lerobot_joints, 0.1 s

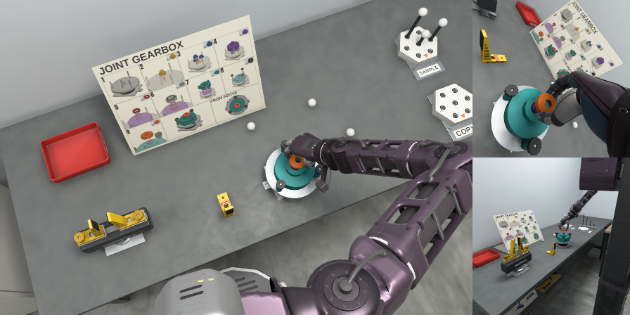R joints 65 65 -122 93 -2 -4 76, 406 -283 147, 0 0 -100, 81 58 0, 36, tips 13 14 104, 20 63 106, 4 64 105, -9 36 47, -18 35 43. Torso joints 926. Base. Camera 111 -36 1207, 31 -9 -95, -28 -96 0
{"j1.pos": 65.1, "j2.pos": 64.6, "j3.pos": -121.5, "j4.pos": 93.2, "j5.pos": -2.1, "j6.pos": -4.3, "j7.pos": 75.9, "grip.pos": 45, "thumb_x.pos": 13.3, "thumb_y.pos": 14.4, "thumb_z.pos": 104.2, "index_x.pos": 19.6, "index_y.pos": 63.1, "index_z.pos": 105.5, "middle_x.pos": 4.3, "middle_y.pos": 63.6, "middle_z.pos": 105.1, "ring_x.pos": -8.6, "ring_y.pos": 35.8, "ring_z.pos": 46.7, "little_x.pos": -18.1, "little_y.pos": 34.8, "little_z.pos": 42.6, "t1.pos": 925.8, "forward.pos": 0.0, "left.pos": 0.0, "turn_left.pos": 0.0}

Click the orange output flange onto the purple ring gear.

{"j1.pos": 61.2, "j2.pos": 63.9, "j3.pos": -118.0, "j4.pos": 91.3, "j5.pos": -3.2, "j6.pos": -4.0, "j7.pos": 75.7, "grip.pos": 27, "thumb_x.pos": 14.3, "thumb_y.pos": 37.0, "thumb_z.pos": 98.3, "index_x.pos": 18.2, "index_y.pos": 50.8, "index_z.pos": 103.2, "middle_x.pos": 4.5, "middle_y.pos": 52.7, "middle_z.pos": 102.0, "ring_x.pos": -8.7, "ring_y.pos": 35.8, "ring_z.pos": 46.6, "little_x.pos": -17.5, "little_y.pos": 34.0, "little_z.pos": 43.2, "t1.pos": 925.8, "forward.pos": -0.2, "left.pos": 0.1, "turn_left.pos": 0.0}
